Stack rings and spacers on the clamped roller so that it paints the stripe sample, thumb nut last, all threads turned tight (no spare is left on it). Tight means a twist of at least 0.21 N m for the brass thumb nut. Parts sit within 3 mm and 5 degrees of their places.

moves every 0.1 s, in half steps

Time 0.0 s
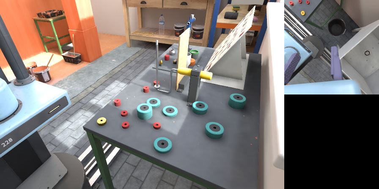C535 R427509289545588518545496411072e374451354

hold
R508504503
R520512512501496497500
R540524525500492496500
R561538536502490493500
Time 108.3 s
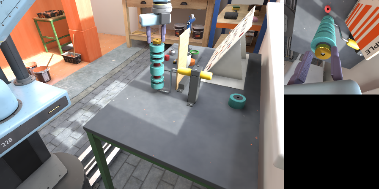C535 R518554414500600500598500521042e440486399

R491500514501390502500e499494487
R488500513501390502500
R485500510500390500500
R483500507500390500500
R482500503500392500500
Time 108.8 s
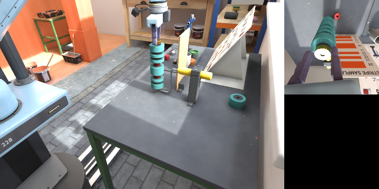C535 R514554418500600500520500598042e439483394

R482500498500390500500
R481498497500390500500
R484498493500390500500
R487500490500392500500
R489500487501394502500
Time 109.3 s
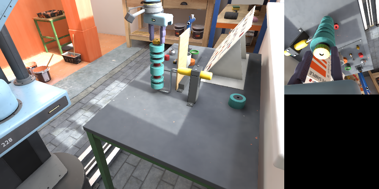C535 R510554417500600500425501566042e438480386

R492500484501396502500
R495500483502396499500
R498500484502396499500
R502498484500398500500
R505500485500402500500
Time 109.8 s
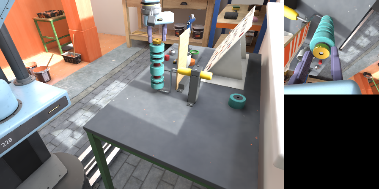C535 R509554413500600500402500482042e440479377

R508500486500402500500
R508500488500410500500
R510500494500430500500
R508500499500456500500
R503502501501482502500
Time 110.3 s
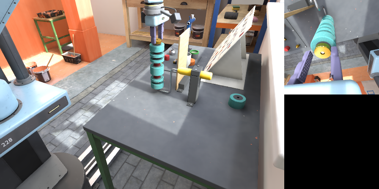C535 R511554410500600500446500416042e442482372

hold
R502500499500500500500
hold
R500500500500500500460
R500500500500500500460
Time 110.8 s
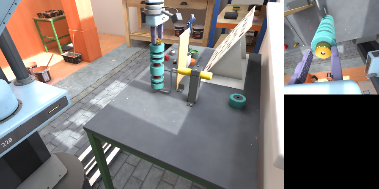C535 R511554410500600500448500415038e443482371

R500500500502500499462
hold
hold
hold
R497500499500510500500
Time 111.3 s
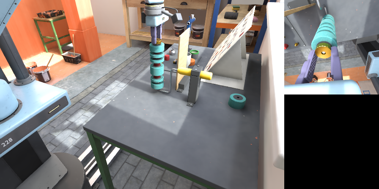C535 R511554410500600500448500414031e443482371

R496500501500528500500
R495500504498554501500
R494500507498580501500
R493500509500594500500
R495500510500600500500
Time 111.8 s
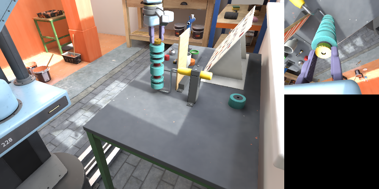C535 R510554412500600501410500457031e441481375

R496500512498604501500
R498500512498604501500
R500500511498600501500
R500500506498576501500
R500500504500550500500
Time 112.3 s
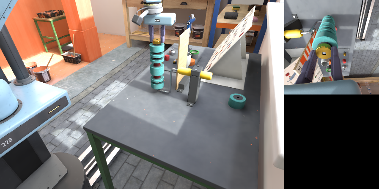C535 R510554415500600500410501544030e439480383

R500500504500538500500
R500500504501536502500
R500500504501536502500
R500500504500540500500
R504500505500564500500
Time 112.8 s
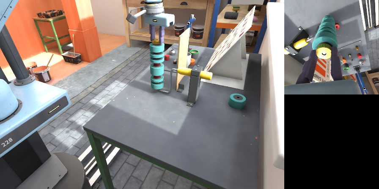C535 R511554416501600500428500570030e439480386

R507500508501588502500
R507500506501578502500
R503500503500554500500
R503500501500538500500
R503500501501536502500
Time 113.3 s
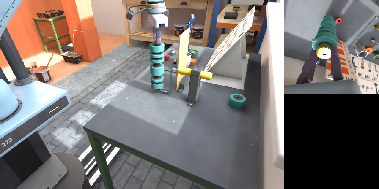C535 R513554417501600500483500598030e439482391

R503500501501536502500
R503500501500540500500
R506500498500564500500
R509500496501592502500
R510500494501608502500
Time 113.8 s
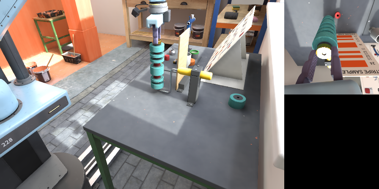C535 R515554417500600500541500591030e439484394

R509500490500610500500
R506500489500610500500
R504502488500610500500
R500502485500610500500
R499502486500610500500
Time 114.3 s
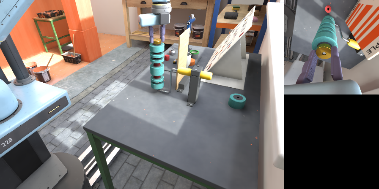C535 R517554414500600500598500521030e439486400

R496502484500610500500
R492502486498610501500
R490500487498610501500
R487500488500606500500e486506536
R488500492500584500500e486506531
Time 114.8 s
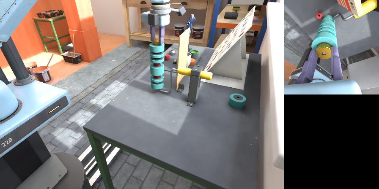C535 R516554411500600501559500420030e436487408

R491500493498560501512e493504520
R494500496498532501500
R497500499500510500500
hold
hold
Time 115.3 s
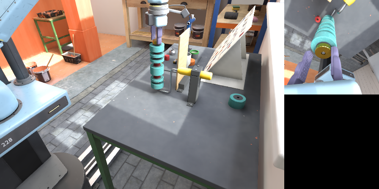C535 R515554410500600500534500406042e435487411

R501500497
R502500495500496500500
R505500496500480500500
R507500502500460500500
R509500507500430500500
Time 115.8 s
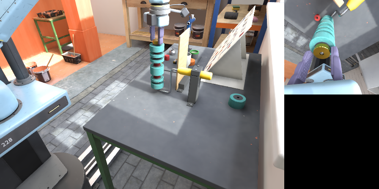C535 R516554409500600500554500416042e436487409

R511500511500406500500
R511500513500394500500
R508502516501392502500
R505500517501390502500
R501500519500392500500
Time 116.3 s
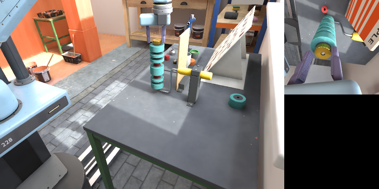C535 R518554413500600500600500502042e439487402

R498500518500392500500
R494500517500392500500
R491500514500392500500
R487500511500392500500
R485500510501392502500
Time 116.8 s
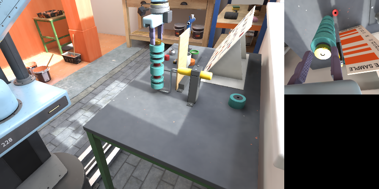C535 R516554417500600500548500587042e440485396

R483500507501392502500
R482498503500390500500
R483500500500392500500
R481500497500392500500
R484500491500390500500
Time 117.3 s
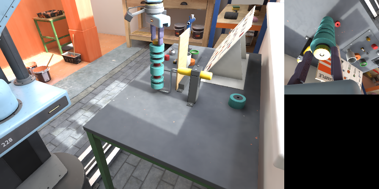C535 R511554417500600500448500586042e439481389

R487498488502392499500
R489500487501392502500
R492500486500394500500
R496500484502394499500
R498500484500396500500
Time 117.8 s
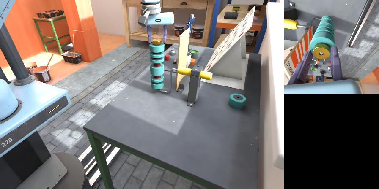C535 R509554413500600500400500500042e439479379

R502500482500398500500
R505500485500398500500
R509500484500400500500
R509500490501412502500
R509500496501434502500
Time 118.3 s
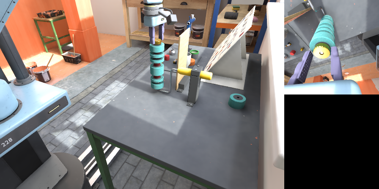C535 R511554410500600500438500422042e442481372

R508500499500460500500
R504500500500482500500
R502500499
hold
hold
R500500500502502499460
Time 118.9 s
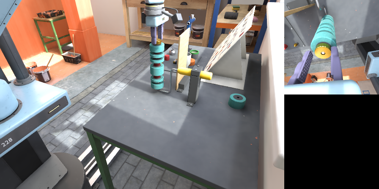C535 R511554410500600500448500414042e443483371

R500500500502500499460
R500500500500500500460
hold
R497500499
hold
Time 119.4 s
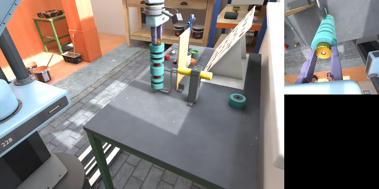C535 R512554410500600500448500415031e443483371

R496500501500512500500
R495500504498530501500
R494500507498554501500
R493500509500580500500
R492500512500596500500
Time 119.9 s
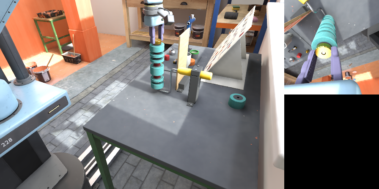C535 R510554411500600500418500442031e442481374

R494500513500602500500
R496500512500604500500
R499500513498604501500
R501500513498604501500
R504500511500606500500
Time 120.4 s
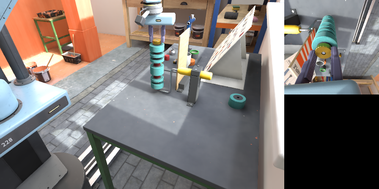C535 R510554415500600500407500536031e439480382

R506502510500608500500
R507502508500610500500
R509502505500604500500
R505502502499578503500
R503502501499550503500
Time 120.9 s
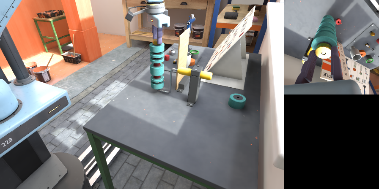C535 R513554417501600500473500596031e439482389

R500502500501538502500
R500502500500536500500
R500502500500536500500
R500502500501538502500
R499502498499538503500
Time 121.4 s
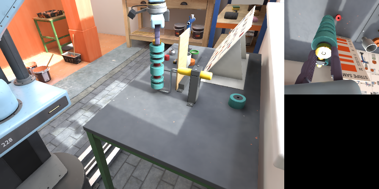C535 R514554417501600500508500600031e439482392

R499502498499536503500
R499502498501536502500
R499502498501536502500
R499502498501536502500
R501502497501544502500
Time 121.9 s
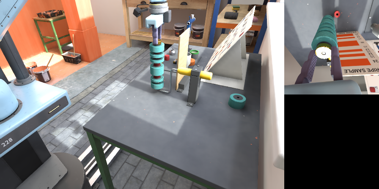C535 R516554417501600500541500591031e439484394

R502502495501572502500
R505502491501598502500
R504502488501608502500
R501502487500610500500
R499502486500610500500e495508530
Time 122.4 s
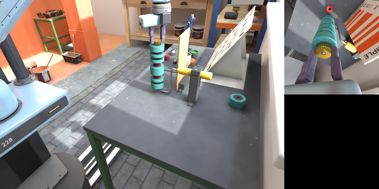C535 R518554414501600500596499526031e439485399

R497502486501610502500e493508531
R492502486500610500500e491504527
R491502488500608500500e491502525
R489502489500608500500
R487502490500604500500
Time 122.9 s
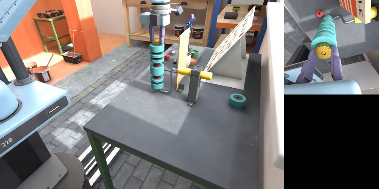C535 R516554411501600500571500430031e437487407

R489502494500582500500
R492502497498554501511
R495500498499526503500
hold
R500500500500500500500
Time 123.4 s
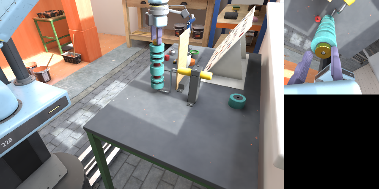C535 R515554410499600500534500406042e435488410

hold
R501500497
R502500495500494500500
R505500496500478500500
R507500502500454500500
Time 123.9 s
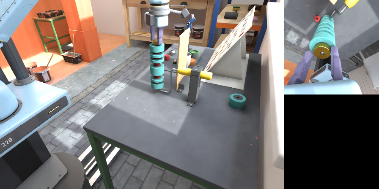C535 R516554409500600500545500411042e436487409

R511500506500424500500
R513500512500402500500
R511500513500394500500
R507502517501390502500
R503500518501390502500
